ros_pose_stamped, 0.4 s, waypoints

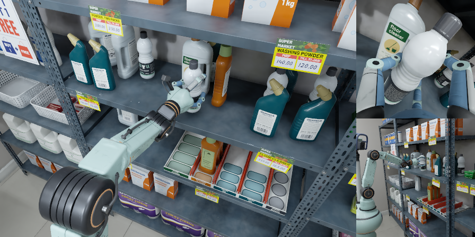R 674 0 524, 99 -12 1, -12 -99 3, 73, tips 0 -35 147, 36 32 146, -40 31 146. Base. Camera -43 -255 1071, 66 30 -69, 41 -91 0
pose: {position: {x: 0.6744, y: 0.0000, z: 0.5240}, orientation: {x: 0.703, y: -0.030, z: 0.708, w: 0.055}}
gripper: {position: 0.0734}
thumb: {thumb_x: 0.0000, thumb_y: -0.0353, thumb_z: 0.1471}
index: {index_x: 0.0358, index_y: 0.0323, index_z: 0.1460}
middle: {middle_x: -0.0401, middle_y: 0.0308, middle_z: 0.1464}
base: {forward: 0.0000, left: 0.0000, turn_left: 0.000}

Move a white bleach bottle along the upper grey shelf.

pose: {position: {x: 0.6593, y: -0.0124, z: 0.5249}, orientation: {x: 0.693, y: -0.126, z: 0.693, w: 0.153}}
gripper: {position: 0.0583}
thumb: {thumb_x: 0.0000, thumb_y: -0.0081, thumb_z: 0.1370}
index: {index_x: 0.0298, index_y: 0.0149, index_z: 0.1448}
middle: {middle_x: -0.0305, middle_y: 0.0144, middle_z: 0.1448}
base: {forward: 0.0000, left: -0.0002, turn_left: 0.000}
